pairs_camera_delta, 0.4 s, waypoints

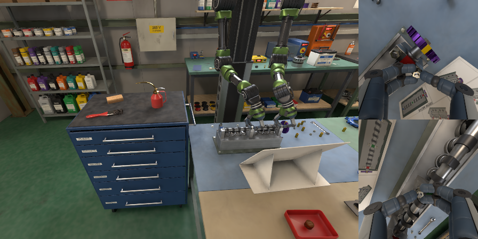R 460 57 1070, 2 83 56, -64 -42 64, 4, tips 0 -10 128, 12 11 131, -12 10 130. L 645 49 1076, 1 83 56, 72 38 -58, 4, tips 0 11 128, 12 -12 131, -12 -8 130. Base. Camera 802, -2 -83 -56

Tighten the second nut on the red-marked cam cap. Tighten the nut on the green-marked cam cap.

R: position x=+0 y=+0 z=+1 rotation rx=-0.1 ry=+0.1 rz=-0.1 grip=-4 thumb thumb_x=+0 thumb_y=+7 thumb_z=-5 index index_x=+0 index_y=-7 index_z=-4 middle middle_x=+0 middle_y=-6 middle_z=-4 | L: position x=+1 y=-3 z=+1 rotation rx=-0.2 ry=-48.3 rz=-32.2 grip=+8 thumb thumb_x=+0 thumb_y=+4 thumb_z=+0 index index_x=+0 index_y=-4 index_z=+0 middle middle_x=+0 middle_y=-4 middle_z=+0 | base forward=+0 left=+0 turn_left=+0.0
